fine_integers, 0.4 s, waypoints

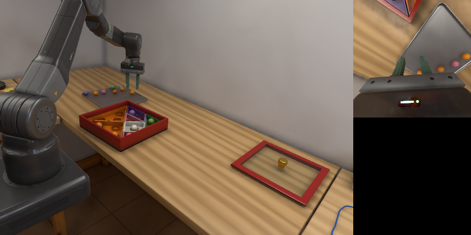R 638 284 94, 0 -1 -100, -65 76 0, 38. Base. Camera -121 -704 538, 67 59 -44, 69 -72 9
63800,28416,9397,10780,-29445,78,3757,0,0,0

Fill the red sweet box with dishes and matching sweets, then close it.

69610,36312,7496,10793,-29480,-22,3757,-3,-8,-1
